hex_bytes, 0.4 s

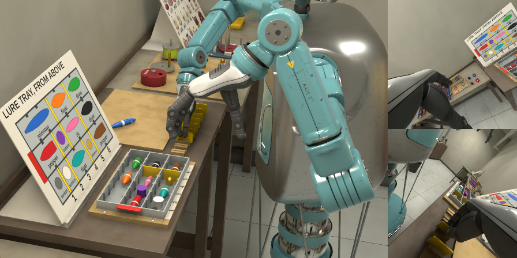R 16 861 1679, -2 100 -8, -23 -8 -97, 0, tips 15 40 124, 20 53 125, 4 54 125. L 50 511 1007, 0 100 0, 100 0 -1, 96, tips 15 12 123, 21 -106 124, 4 -106 125. Base. Camera 900, 2 45 89, 100 -5 0

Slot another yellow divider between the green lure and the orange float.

7DD8746A1800800800FFF800800800800800800800800800800800800800800800000800800800800800800800800800800800800
